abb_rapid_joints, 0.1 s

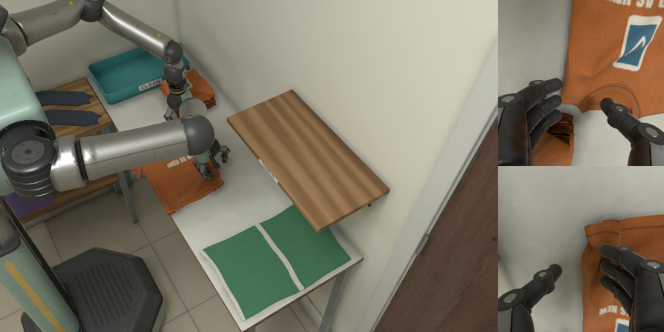R joints 88 14 -122 87 -52 -16 -18, 579 -71 825, 28 0 -96, -96 0 -28, 48, tips 0 -34 145, 23 32 147, 0 32 146, -23 32 146. L joints 84 25 -116 76 -60 1 143, 581 188 819, 1 0 -100, -100 -1 -1, 48, tips 0 34 145, 23 -32 147, 0 -32 146, -23 -32 147. Torso joints 798. Base. Camera 120 -1015 2130, 33 53 -78, 85 -52 1
T_ROB_R: MoveAbsJ [87.6,14.0,-122.5,86.8,-52.0,-16.2,-17.5], vmax, fine, tool0;
T_ROB_R: g_MoveTo 48.2;
T_ROB_R: Set_thumb [0.0,-33.6,144.8];
T_ROB_R: Set_index [23.0,31.9,146.6];
T_ROB_R: Set_middle [0.0,32.3,146.3];
T_ROB_R: Set_ring [-23.0,31.7,146.4];
T_ROB_L: MoveAbsJ [84.5,25.2,-116.5,75.7,-60.4,1.4,142.8], vmax, fine, tool0;
T_ROB_L: g_MoveTo 48.2;
T_ROB_L: Set_thumb [0.0,33.8,144.8];
T_ROB_L: Set_index [23.0,-32.0,146.6];
T_ROB_L: Set_middle [0.0,-32.0,146.5];
T_ROB_L: Set_ring [-23.0,-32.3,146.6];
Set_torso [798.4];
Set_base [0.0,0.0,0.0];

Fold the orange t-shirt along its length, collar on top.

T_ROB_R: MoveAbsJ [90.6,15.1,-120.3,89.9,-56.1,-13.4,-15.7], vmax, fine, tool0;
T_ROB_R: g_MoveTo 48.5;
T_ROB_R: Set_thumb [0.0,-34.4,145.0];
T_ROB_R: Set_index [23.0,31.8,146.6];
T_ROB_R: Set_middle [0.0,32.4,146.3];
T_ROB_R: Set_ring [-23.0,32.1,146.4];
T_ROB_L: MoveAbsJ [87.2,27.4,-114.7,80.8,-63.6,1.1,144.9], vmax, fine, tool0;
T_ROB_L: g_MoveTo 48.3;
T_ROB_L: Set_thumb [0.0,33.7,145.1];
T_ROB_L: Set_index [23.0,-32.4,147.1];
T_ROB_L: Set_middle [0.0,-32.1,146.8];
T_ROB_L: Set_ring [-23.0,-32.2,146.6];
